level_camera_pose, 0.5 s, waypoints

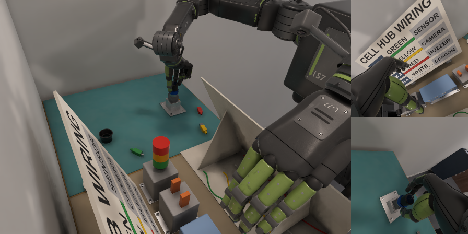R 23 482 757, 0 100 -1, 43 1 90, 41, tips 15 19 125, 24 75 126, 7 74 126, -10 41 66, -21 39 60. L 133 266 190, 0 100 0, 87 0 50, 96, tips 15 12 123, 21 -106 124, 4 -106 125, -13 -107 122, -28 -104 102. Base. Camera 588, 4 64 77, 100 -6 0
R506620439500600499543501590041t500500500i500500500m500500500r500500500l500500500 L533567298500600500587500550096t500500500i500500500m500500500r500500500l500500500 B500500500

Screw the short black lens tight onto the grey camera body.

R506620439500600499445501583041m500501500 L533566298500600500587500550096
